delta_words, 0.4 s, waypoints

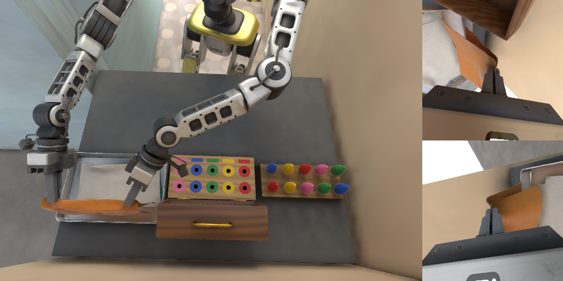R -390 606 81, -2 44 -90, 1 90 44, 2. L -195 603 74, -49 54 -68, -2 -79 -62, 2. Base. Camera 1561, 2 93 37, 100 -2 0

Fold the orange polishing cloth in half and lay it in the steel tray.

R up 14 near 3 tipaway 1 open 1 L up 14 near 3 tipaway 0 close 2 B500500500
